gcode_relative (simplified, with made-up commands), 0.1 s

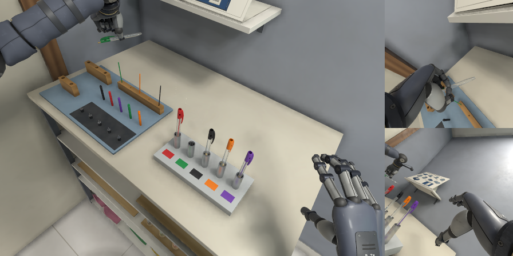R 542 -254 180, 68 60 -42, 31 28 91, 96, tips 15 -12 123, 21 106 124, 4 106 125, -13 107 122, -28 104 102. L 655 423 193, 18 -3 -98, -32 -95 -3, 0, tips 17 -38 106, 20 -51 108, 7 -44 64, -10 -42 57, -22 -41 52. Base. Camera 214 -182 553, 58 38 -72, 61 -79 8

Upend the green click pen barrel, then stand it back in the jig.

T2 G91 G1 X-2.0 Y-7.0 Z3.5 A1.7 B0.8 C-3.1 S0.4
